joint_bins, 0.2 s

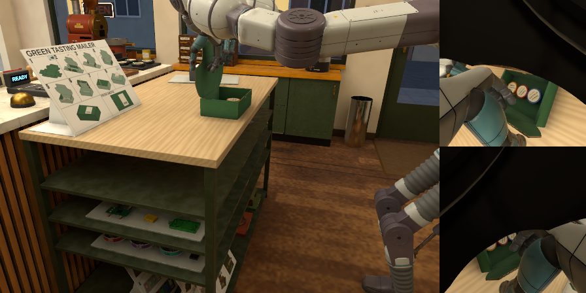R joints 103 27 -58 66 98 -97 -90, 855 -116 1053, 24 0 -97, -55 82 -14, 63, tips 21 16 153, 30 100 155, 6 100 155. L joints 105 27 -62 64 101 -96 -92, 858 127 1051, 23 0 -97, 56 81 14, 63, tips 21 -16 153, 30 -100 154, 5 -100 154. Torso joints 447. Base. Camera 447 1262 1240, 27 -88 -39, -96 -29 1

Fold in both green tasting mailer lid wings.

123 130 131 130 128 134 144 129 128 131 128 128 127 128 128 127 128 124 129 130 129 129 134 143 128 128 126 128 128 129 128 128 128 128 128 128 128 128
